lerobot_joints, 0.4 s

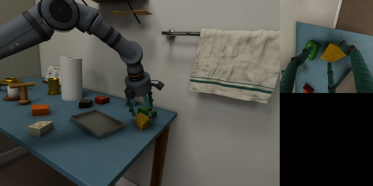R joints -9 43 45 76 9 43 157, 715 -239 49, 44 -5 -90, -54 -81 -22, 95. Torso joints 611. Camera 113 -524 324, 85 46 -26, 49 -87 8
{"j1.pos": -9.3, "j2.pos": 43.4, "j3.pos": 45.2, "j4.pos": 76.0, "j5.pos": 9.1, "j6.pos": 42.8, "j7.pos": 156.9, "grip.pos": 74, "t1.pos": 611.3}

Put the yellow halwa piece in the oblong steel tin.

{"j1.pos": -9.5, "j2.pos": 43.6, "j3.pos": 45.4, "j4.pos": 76.2, "j5.pos": 9.5, "j6.pos": 42.4, "j7.pos": 156.7, "grip.pos": 64, "t1.pos": 611.3}
